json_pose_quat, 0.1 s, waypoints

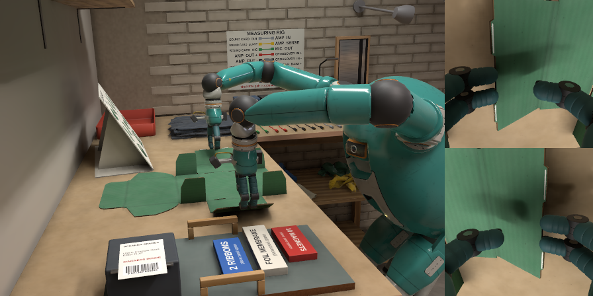R 556 -248 44, 0 15 -99, 0 -99 -15, 32, tips 0 -22 129, 12 27 132, -12 27 132. L 556 238 45, 0 -15 -99, 1 -99 15, 32, tips 0 22 129, 12 -27 132, -12 -27 132. Base. Camera 749 1202 455, -14 -95 -27, -99 16 -3
{"right": {"position": [0.556, -0.248, 0.044], "rotation": [0.075, -0.997, -0.001, -0.001], "gripper": 0.032, "thumb": [0.000, -0.022, 0.129], "index": [0.012, 0.027, 0.132], "middle": [-0.012, 0.027, 0.132]}, "left": {"position": [0.556, 0.238, 0.045], "rotation": [0.077, 0.997, 0.004, -0.003], "gripper": 0.032, "thumb": [0.000, 0.022, 0.129], "index": [0.012, -0.027, 0.132], "middle": [-0.012, -0.027, 0.132]}, "base": [0.000, 0.000, 0.000]}

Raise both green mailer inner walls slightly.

{"right": {"position": [0.556, -0.227, 0.058], "rotation": [0.093, -0.996, -0.003, 0.000], "gripper": 0.022, "index": [0.012, 0.016, 0.129], "middle": [-0.012, 0.017, 0.129]}, "left": {"position": [0.555, 0.217, 0.060], "rotation": [0.094, 0.996, 0.002, -0.004], "gripper": 0.022, "index": [0.012, -0.018, 0.129], "middle": [-0.012, -0.018, 0.129]}}
